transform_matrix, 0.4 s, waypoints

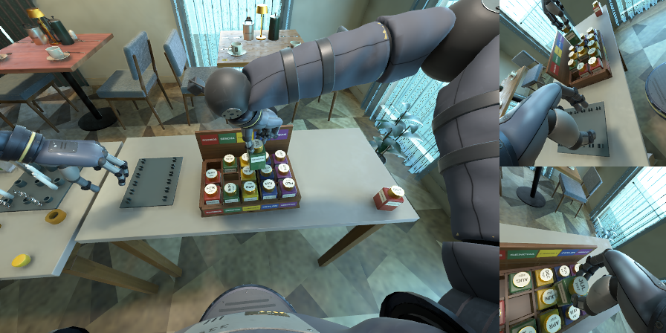R 486 -55 205, 0 -1 -100, 76 -66 1, 29, tips 15 23 124, 24 67 125, 7 68 125, -10 43 56, -22 41 51. L 412 316 174, 0 0 -100, -36 93 0, 42, tips 15 -18 125, 24 -75 125, 7 -76 126, -10 -40 66, -21 -39 60. Base. Head -5 51. Camera 127 -7 552, 63 -5 -78, -9 -100 0
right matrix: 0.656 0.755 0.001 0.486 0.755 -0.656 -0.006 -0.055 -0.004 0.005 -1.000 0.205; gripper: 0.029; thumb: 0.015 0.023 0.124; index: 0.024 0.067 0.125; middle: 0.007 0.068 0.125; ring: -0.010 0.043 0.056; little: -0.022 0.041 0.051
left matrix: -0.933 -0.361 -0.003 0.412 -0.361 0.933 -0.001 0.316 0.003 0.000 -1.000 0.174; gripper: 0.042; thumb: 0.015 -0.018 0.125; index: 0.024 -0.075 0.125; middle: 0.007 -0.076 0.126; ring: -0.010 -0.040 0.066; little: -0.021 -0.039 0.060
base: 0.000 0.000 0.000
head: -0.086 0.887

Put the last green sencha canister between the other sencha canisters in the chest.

right matrix: 0.692 0.722 0.000 0.482 0.722 -0.692 -0.004 0.023 -0.003 0.003 -1.000 0.182; gripper: 0.015; thumb: 0.016 0.035 0.122; index: 0.023 0.061 0.124; middle: 0.006 0.063 0.124; little: -0.021 0.041 0.052
left matrix: -0.933 -0.361 -0.002 0.411 -0.361 0.933 -0.003 0.316 0.003 -0.002 -1.000 0.174; index: 0.024 -0.074 0.125
head: -0.084 0.885
